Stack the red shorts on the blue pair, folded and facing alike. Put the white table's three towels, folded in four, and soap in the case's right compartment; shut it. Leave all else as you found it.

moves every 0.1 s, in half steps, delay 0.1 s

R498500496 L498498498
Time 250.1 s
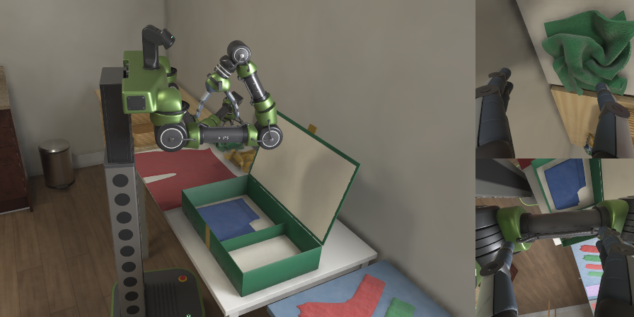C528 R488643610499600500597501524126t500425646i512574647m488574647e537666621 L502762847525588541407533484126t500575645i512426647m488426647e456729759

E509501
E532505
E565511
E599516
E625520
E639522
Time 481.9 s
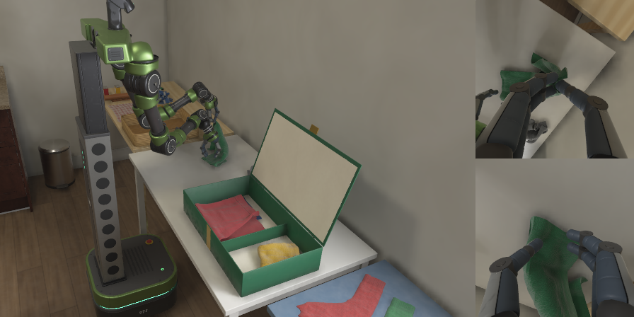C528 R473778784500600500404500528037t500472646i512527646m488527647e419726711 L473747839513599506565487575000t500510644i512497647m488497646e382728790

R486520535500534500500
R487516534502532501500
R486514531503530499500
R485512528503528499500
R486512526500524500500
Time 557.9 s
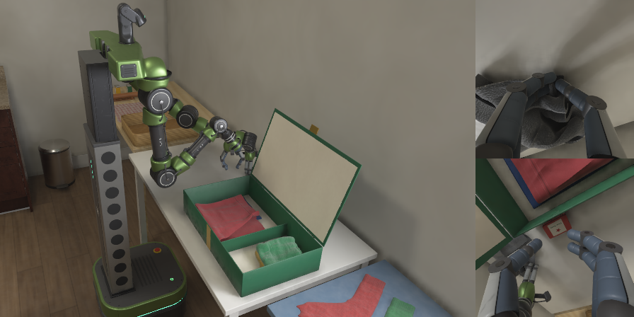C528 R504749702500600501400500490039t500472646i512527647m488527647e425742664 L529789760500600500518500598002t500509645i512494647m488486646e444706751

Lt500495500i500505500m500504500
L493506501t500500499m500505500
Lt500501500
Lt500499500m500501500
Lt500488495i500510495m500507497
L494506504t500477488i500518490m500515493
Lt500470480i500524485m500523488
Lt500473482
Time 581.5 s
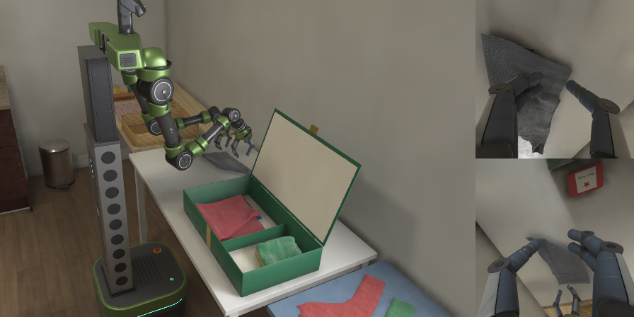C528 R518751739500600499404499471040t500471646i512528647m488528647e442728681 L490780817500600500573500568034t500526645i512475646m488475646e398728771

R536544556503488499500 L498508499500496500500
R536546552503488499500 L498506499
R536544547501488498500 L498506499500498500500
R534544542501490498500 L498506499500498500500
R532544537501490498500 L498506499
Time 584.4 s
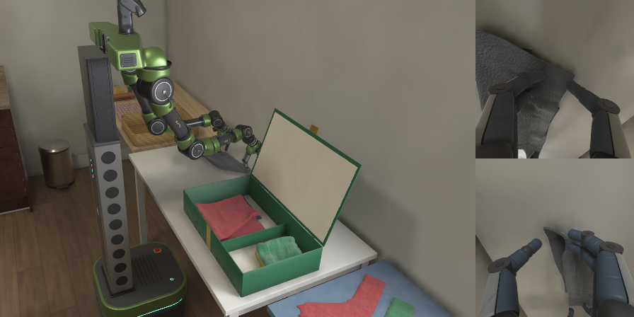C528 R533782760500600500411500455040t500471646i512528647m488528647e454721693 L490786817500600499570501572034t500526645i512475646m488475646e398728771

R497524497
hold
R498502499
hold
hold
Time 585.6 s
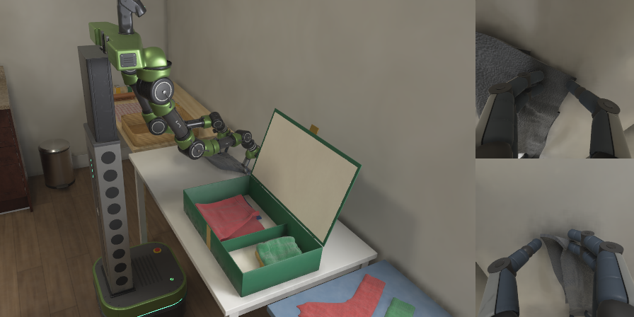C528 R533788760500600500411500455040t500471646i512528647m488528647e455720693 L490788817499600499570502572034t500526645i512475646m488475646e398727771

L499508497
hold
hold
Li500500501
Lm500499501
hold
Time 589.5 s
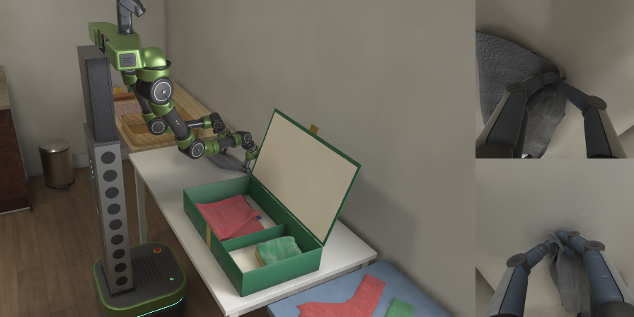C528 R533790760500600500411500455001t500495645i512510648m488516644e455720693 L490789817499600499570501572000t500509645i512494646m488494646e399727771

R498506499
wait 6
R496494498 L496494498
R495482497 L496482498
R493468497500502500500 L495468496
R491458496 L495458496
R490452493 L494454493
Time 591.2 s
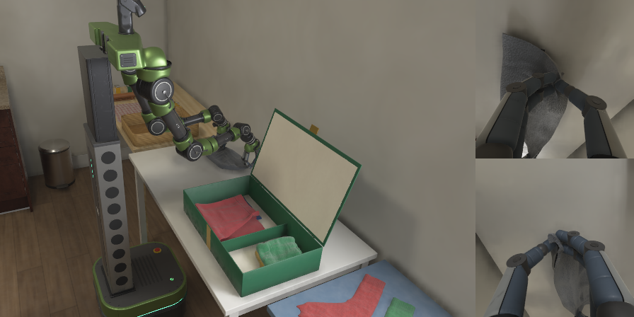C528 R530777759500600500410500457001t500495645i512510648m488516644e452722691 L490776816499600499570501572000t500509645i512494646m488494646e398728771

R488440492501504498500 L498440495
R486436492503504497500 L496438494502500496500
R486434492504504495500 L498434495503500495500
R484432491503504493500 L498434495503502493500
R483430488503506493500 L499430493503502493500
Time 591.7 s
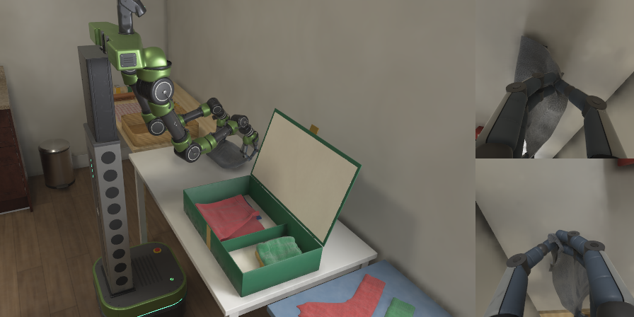C528 R528764758502600501409503459001t500495645i512510648m488516644e450723690 L489764815502600500570499571000t500509645i512494646m488494646e398728770

R483430488503506493500 L499428493503502493500
R483428488503506493500 L499426493505502494500
R483426488503506493500 L499426493506502492500
R484426486503506493500 L501426494504502491500
R484428486503506493500 L501428494504502491500
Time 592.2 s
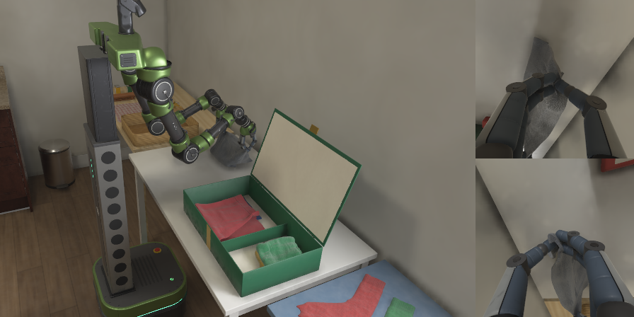C528 R525749756508600503407509463001t500495645i512510648m488516644e448724689 L490749814507600504571492570000t500509645i512494646m488494646e398728770

R484428486505506494500 L501428494503502493500
R486430487505506494500 L499430493503502493500
R488430488503504493500 L501430494503502493500
R489434491503504493500 L498432495503502493500m500522488
R488436492503504493500 L500434496503502495500
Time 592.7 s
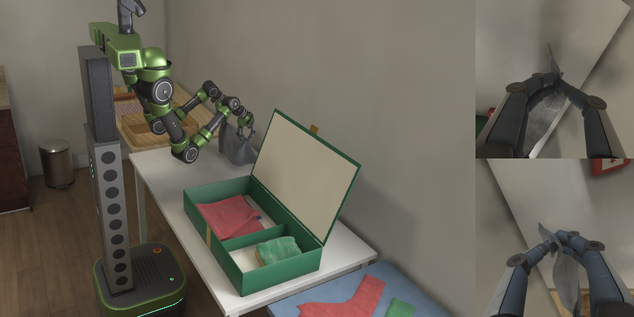C528 R523735753513599506407515467001t500495645i512510648m488516644e447724689 L490735813513599506571487569000t500509645i512494646m488494646e401727771

R490438493505504494500 L500438496503502495500
R491440491 L500442496503502495500
R493444492503502495500 L500446496504500495500
R493448492503502495500 L500448496504500495500
R492450494503504495500 L499448497503500495500
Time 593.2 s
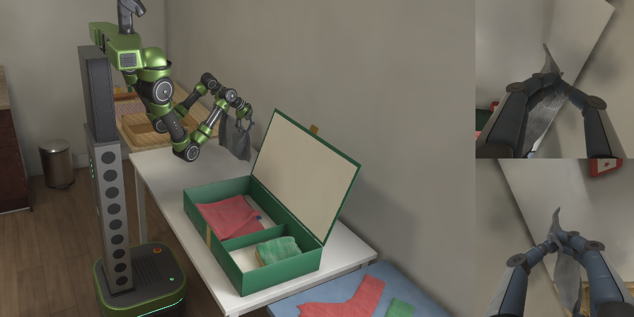C528 R521722752518598508407519469001t500495645i512510648m488515644e448723691 L490722812517598508571482568000t500509645i512494646m488494646e405725772

R493452492 L497452497503502495500
R494454495502504496500 L497454497503502495500
R494456495502502496500 L499456497
R494460495503502495500 L499460497502500496500
R495470496 L499470497
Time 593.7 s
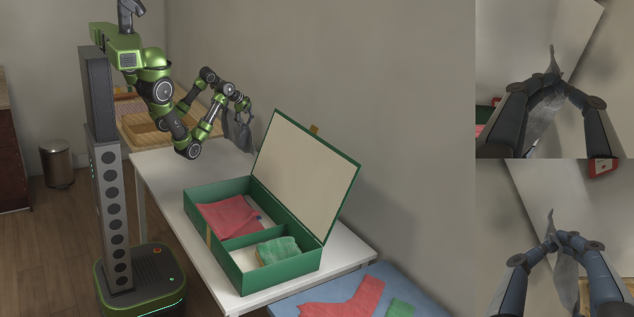C528 R520713751521597509407523472001t500495645i512510648m488515644e450722694 L491713812520597509571479567000t500509645i512494646m488494646e409723773

hold
hold
L498498499
hold
hold
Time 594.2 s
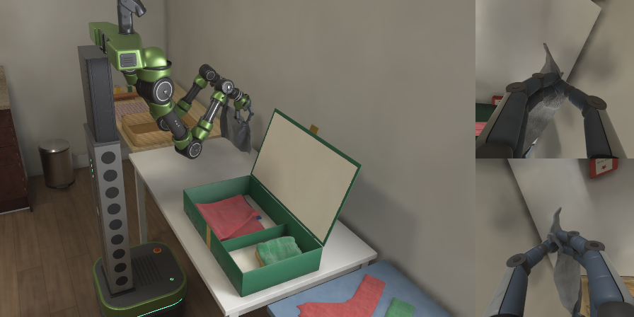C528 R520710751522597510407524472001t500495645i512510648m488515644e451721695 L491710812521597510571478567000t500509645i512494646m488494646e410722774

hold
hold
hold
hold
hold
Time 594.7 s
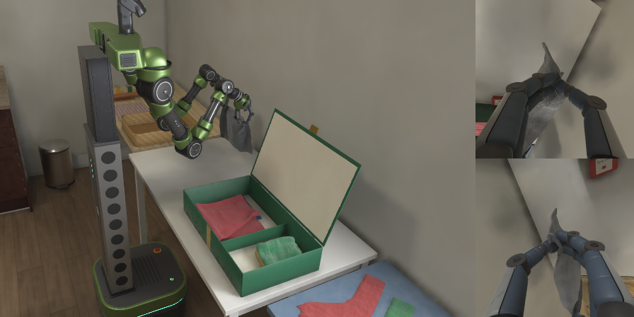C528 R520710751522597510407524472001t500495645i512510648m488515644e451721695 L491710812521597510571478567000t500509645i512494646m488494646e410722774

hold
hold
hold
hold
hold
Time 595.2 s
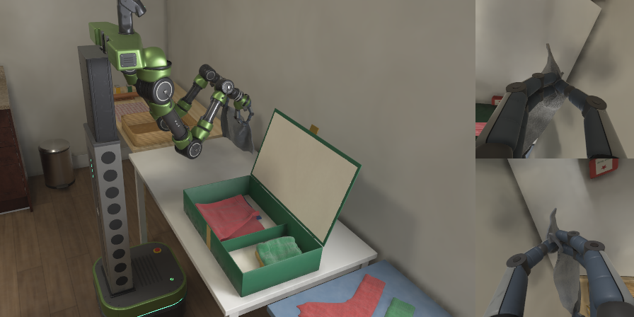C528 R520710751522597510407524472001t500495645i512510648m488515644e451721695 L491710812521597510571478567000t500509645i512494646m488494646e410722774

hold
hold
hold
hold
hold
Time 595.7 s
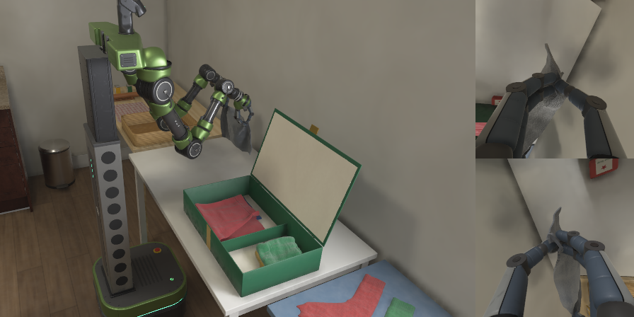C528 R520710751522597510407524472001t500495645i512510648m488515644e451721695 L491710812521597510571478567000t500509645i512494646m488494646e410722774

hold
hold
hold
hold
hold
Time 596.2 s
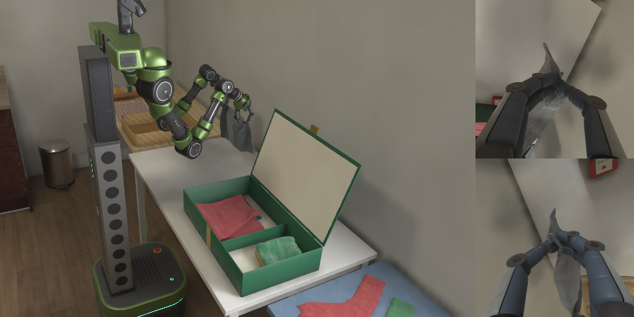C528 R520710751522597510407524472001t500495645i512510648m488515644e451721695 L491710812521597510571478567000t500509645i512494646m488494646e410722774

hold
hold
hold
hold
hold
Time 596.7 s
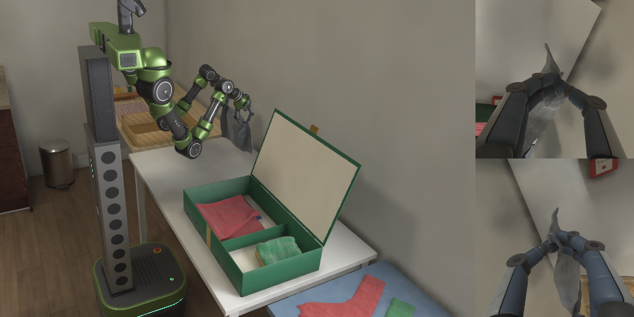C528 R520710751522597510407524472001t500495645i512510648m488515644e451721695 L491710812521597510571478567000t500509645i512494646m488494646e410722774

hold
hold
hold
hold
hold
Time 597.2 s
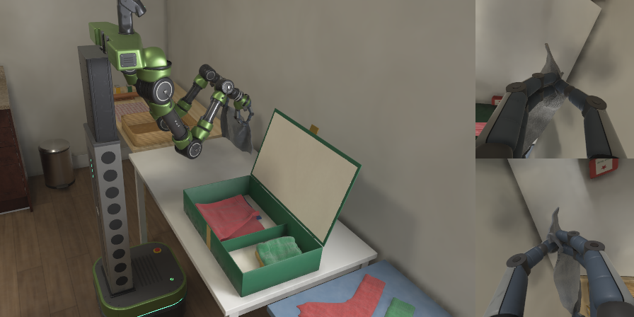C528 R520710751522597510407524472001t500495645i512510648m488515644e451721695 L491710812521597510571478567000t500509645i512494646m488494646e410722774

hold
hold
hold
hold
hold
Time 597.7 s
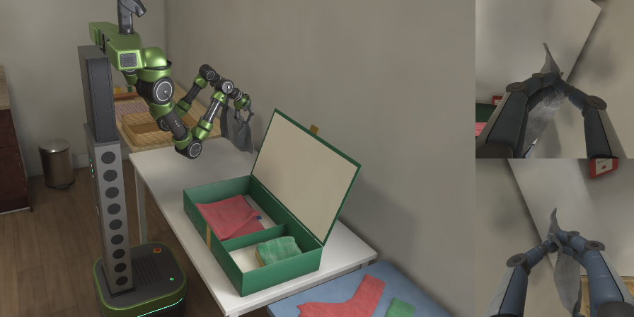C528 R520710751522597510407524472001t500495645i512510648m488515644e451721695 L491710812521597510571478567000t500509645i512494646m488494646e410722774

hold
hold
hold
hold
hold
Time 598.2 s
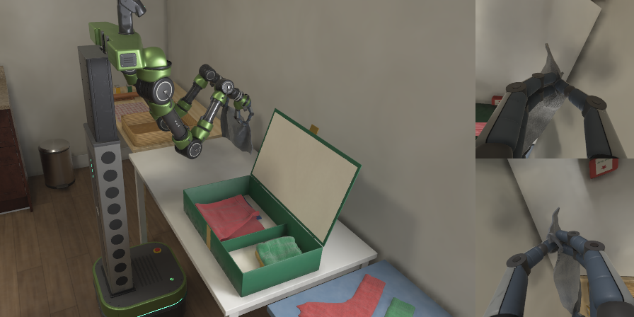C528 R520710751522597510407524472001t500495645i512510648m488515644e451721695 L491710812521597510571478567000t500509645i512494646m488494646e410722774

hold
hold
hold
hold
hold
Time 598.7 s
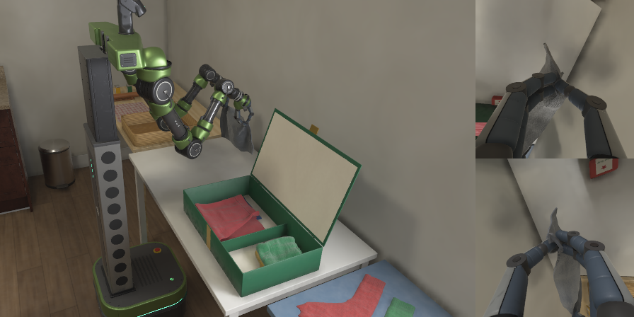C528 R520710751522597510407524472001t500495645i512510648m488515644e451721695 L491710812521597510571478567000t500509645i512494646m488494646e410722774

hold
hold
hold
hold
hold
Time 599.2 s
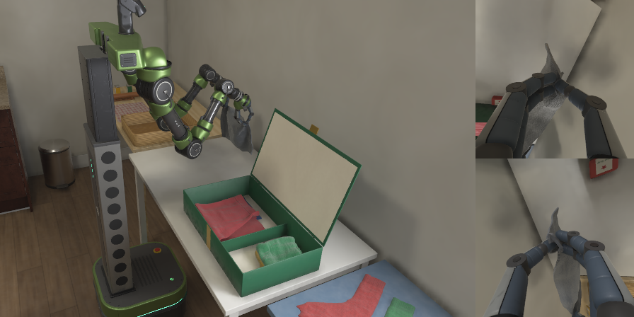C528 R520710751522597510407524472001t500495645i512510648m488515644e451721695 L491710812521597510571478567000t500509645i512494646m488494646e410722774

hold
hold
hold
R511506501 L506500505
R521514503501498503500 L517500510
R530522507 L524502515
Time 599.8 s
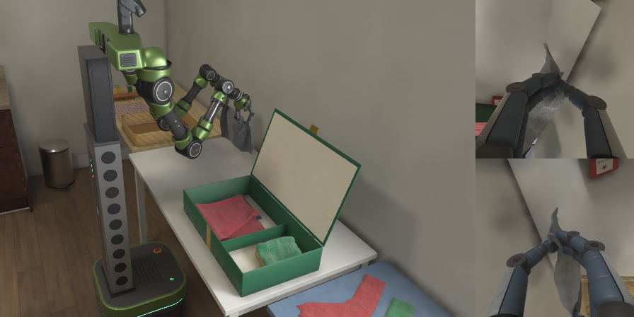C528 R520710751522597510407524472001t500495645i512510648m488515644e451721695 L491710812521597510571478567000t500509645i512494646m488494646e410722774

R532524508499498502500 L527504517499500502500
R532526508499498502500 L526508516
R528528506499498502500 L524510515499498502500
R526530505499498502500 L523512513499498502500
R524530505499498502500 L521514512
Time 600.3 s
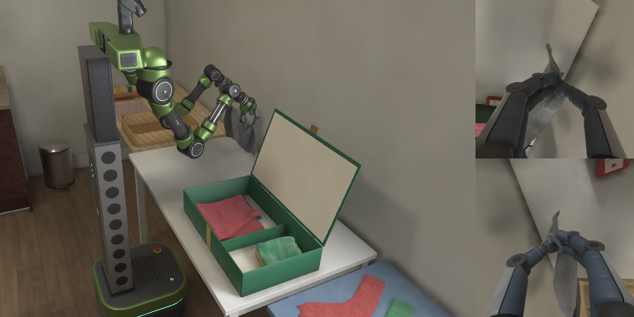C528 R527716753520598510407522471001t500495645i512510648m488515644e453720695 L497712816520598509571479567000t500509645i512494646m488494646e414720776

R524532505498498504500 L521516512499500502500
R522536504498498504500 L517520512499500502500
R520538505498496504500 L515524511498498504500
R514542502 L512528508
R511544501499496502500 L508528506498498504500
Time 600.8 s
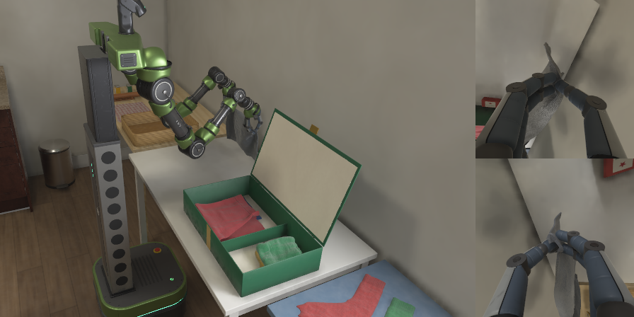C528 R532724754517598509407519468001t500495645i512510648m488515644e455720694 L501716819518598508571482568000t500509645i512494646m488494646e416719777

R505546498498498504500 L504532502
R499550497498498504500 L498540499500500504500
R495554497497500505500 L495550497500500504500
R489558495 L489556495497500505500
R485556493497500505500 L485556493
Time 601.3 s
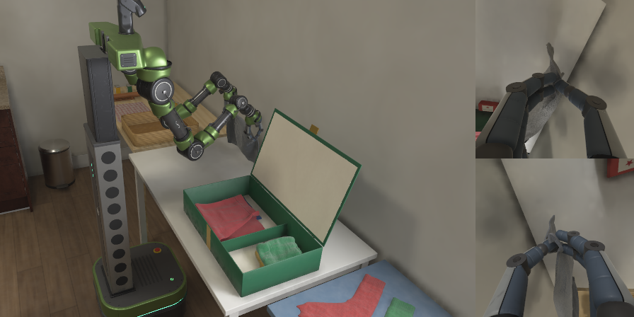C528 R533733754514599508407516467001t500495645i512510648m488515644e453721692 L502724819515599508571484568000t500509645i512494646m488494646e414720777

R478554490 L478554490498500504500
R472548485498498504500 L471550487498500504500
R463544481498500504500 L462544482498500504500
R455542477498500504500 L457542478498500504500
R454540476498500504500 L454540476498500504500
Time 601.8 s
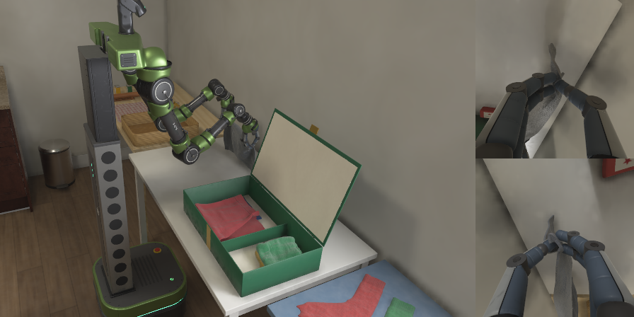C528 R528745752511599506407512467001t500495645i512510648m488515644e448725688 L497736817512599506572488569000t500509645i512494646m488494646e408723774

R454540476498500504500 L454540476498500504500
R457538478498500504500 L455538479498500504500
R458538481498500504500 L456538480498500504500
R458536481 L458536481498500504500
R458536481498500504500 L461536480
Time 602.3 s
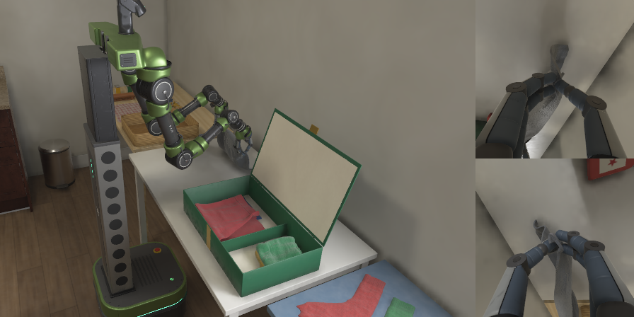C528 R519754748508600505406509467001t500495645i512510648m488516644e441728682 L488744812509599504572490569000t500509645i512494646m488494646e398728770

R461534480 L463534481498500504500
R464534481498500504500 L463534481
R466532482 L465532484498500504500
R468530483498500504500 L467530485
R468530483 L469528486498500504500
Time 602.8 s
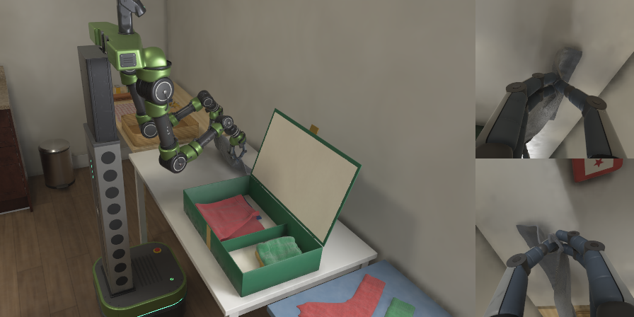C528 R511761744506600504406507467001t500495645i512510648m488516644e435730676 L480752809507600503572493569000t500509645i512494646m488494646e389730767

R471528487 L470528484
R471528487499500502500 L472528485498500504500
R473526487498500504500 L473526487
R474526486 L475526488
R477526487 L475524488499500502500
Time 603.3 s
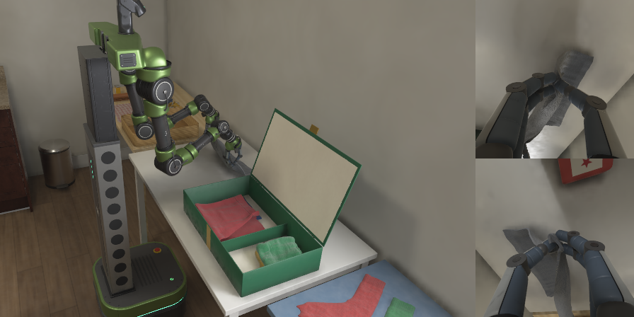C528 R505767741504600503406505467001t500495645i512510648m488516644e430732672 L474758806505600502572495569000t500509645i512494646m488494646e383732764

R477526487499500502500 L476524489
R478524490 L478522490499500502500
R484516492 L484516492
hold
hold
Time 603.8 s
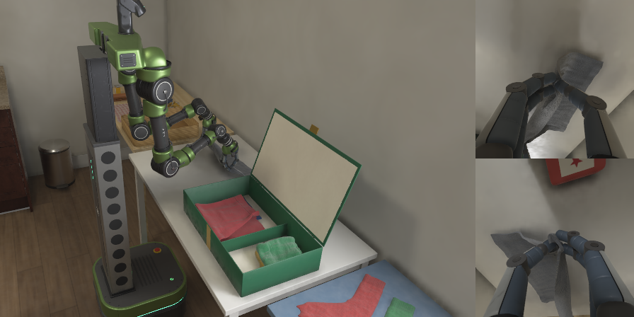C528 R501772739503600502406504467001t500495645i512510648m488516644e427732669 L470762804504600502572496569000t500509645i512494646m488494646e378732762

hold
R505500504499498502500 L505500504499498502500
R509500509 L508502510
R516498514 L513504515
R517498515499498502500 L512506517
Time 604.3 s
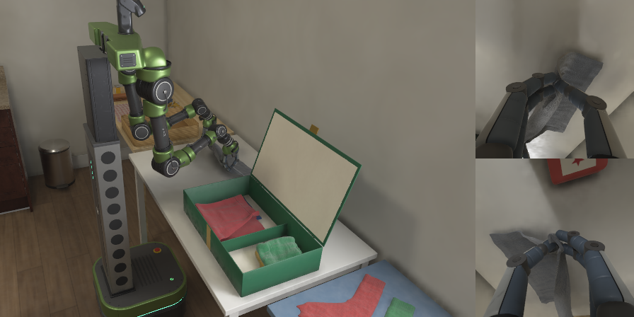C528 R502772740502600502406503466001t500495645i512510648m488516644e428732669 L471763805503600501572497570000t500509645i512494646m488494646e379732762

R519498515 L514506517499498502500
R519500515497498501500 L514506517
R520500518 L514506517
R522500519497498501500 L516508518501498503500
R524500520499498502500 L517508521
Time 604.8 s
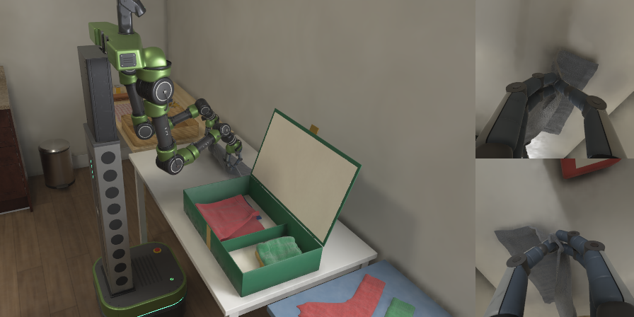C528 R506772744502600501406502465001t500495645i512510648m488516644e432731674 L474765809502600501571498570000t500509645i512494646m488494646e383732764

R526500521499496502500 L519510522499498502500
R526502521 L519512522499498502500
R528502521499496502500 L521512521499496502500
R529504522 L523514522
R531504523499496502500 L523516522
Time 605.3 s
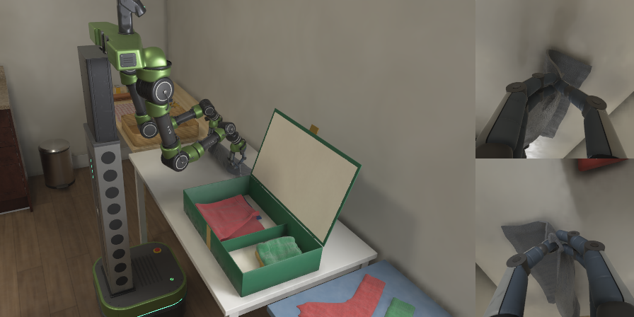C528 R512773748500600500407500463001t500495645i512510648m488516644e437730679 L479767813500600500570500571000t500509645i512494646m488494646e388731767

R531506523500496500500 L522518523500498500500
R532508521500496500500 L522518523
R532508521501496498500 L525518522500496500500
R532510521500494500500 L525520522
R532512521500494500500 L526522521
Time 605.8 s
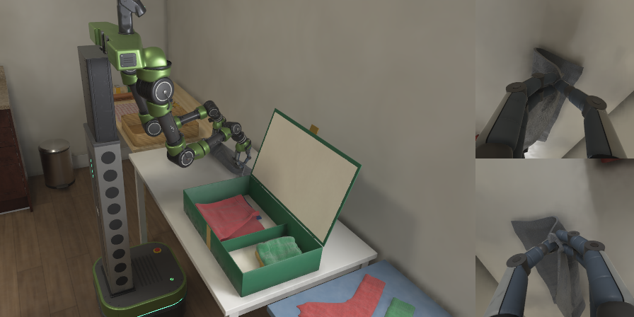C528 R519775754500600500408499460001t500495645i512510648m488516644e443727684 L484771818500600500569500573000t500509645i512494646m488494646e393729770

R533514519500494500500 L524522520500498500500
R531514519 L522522519
R529514518501496498500 L521522516500498500500
R527514517501496498500 L519522515
R527514517501496498500 L520520514503496499500
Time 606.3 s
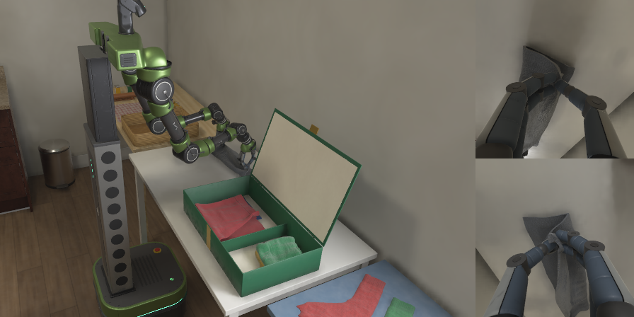C528 R526778758499600499410499457001t500495645i512510648m488516644e449724689 L489776822499600499568501574000t500509645i512494646m488494646e399727773

R527512517500496500500 L518520513
R526512516 L518518513501496498500
R521514512 L515518511
R514516508501498498500 L510518507500498500500
R505518503 L503520503
